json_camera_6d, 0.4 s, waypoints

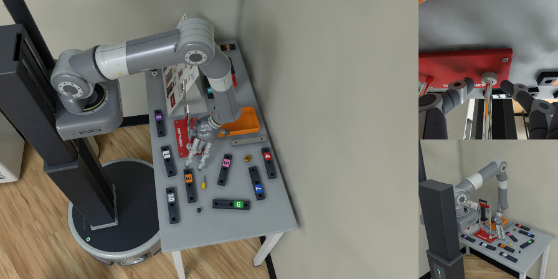R -76 16 1414, -54 48 69, 5 84 -54, 44, tips 0 -36 176, 30 120 161, 0 31 178, -30 120 161. Base. Camera 1981, 3 -55 -84
{"arm": {"position": [-0.076, 0.016, 1.414], "rotation": [0.842, 0.259, 0.474, 0.047, 0.839, -0.542], "gripper": 0.044, "thumb": [0.000, -0.036, 0.176], "index": [0.030, 0.120, 0.161], "middle": [0.000, 0.031, 0.178], "ring": [-0.030, 0.120, 0.161]}, "base": [0.000, 0.000, 0.000]}

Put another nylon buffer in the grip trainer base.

{"arm": {"position": [-0.053, -0.077, 1.303], "rotation": [0.763, -0.012, 0.646, 0.421, 0.767, -0.484], "gripper": 0.042, "thumb": [0.000, -0.034, 0.176], "index": [0.030, 0.124, 0.157], "middle": [0.000, 0.031, 0.178], "ring": [-0.030, 0.126, 0.156]}, "base": [0.000, 0.000, 0.000]}
